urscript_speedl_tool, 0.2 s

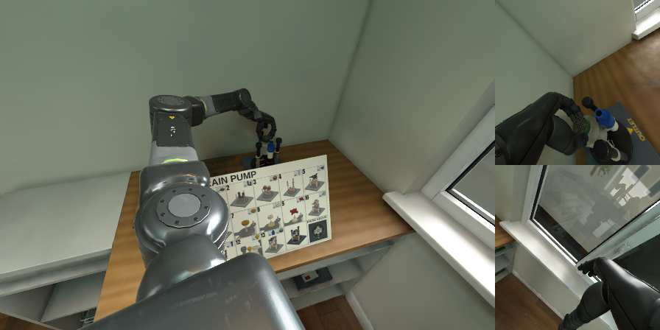R 498 177 -88, 0 100 0, 91 0 42, 96, tips 15 -12 123, 21 106 124, 4 106 125, -13 107 122, -28 104 102. L 81 471 732, 7 100 3, -87 8 -48, 27, tips 16 -25 124, 24 -68 126, 6 -67 125, -10 -43 56, -22 -42 51. Base. Head 65 41. Camera 1485, 0 65 76, 100 0 0

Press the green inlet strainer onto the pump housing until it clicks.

speedl(in_tool([0.000, 0.000, 0.000, 0.00, 0.00, 0.00]), a=5) # right
rq_move(0) # right
set_thumb([0.000, 0.000, 0.000]) # right
set_index([0.000, 0.000, 0.000]) # right
set_middle([0.000, 0.000, 0.000]) # right
set_ring([0.000, 0.000, 0.000]) # right
set_little([0.000, 0.000, 0.000]) # right
speedl(in_tool([0.000, 0.003, 0.022, 0.00, 0.00, 0.00]), a=5) # left
rq_move(221) # left
set_thumb([-0.005, 0.004, 0.000]) # left
set_index([0.000, 0.000, 0.000]) # left
set_middle([0.000, 0.000, 0.000]) # left
set_ring([0.000, 0.000, 0.000]) # left
set_little([0.000, 0.000, 0.000]) # left
set_base([0.000, 0.000, 0.00])
set_head([0.00, 0.00])
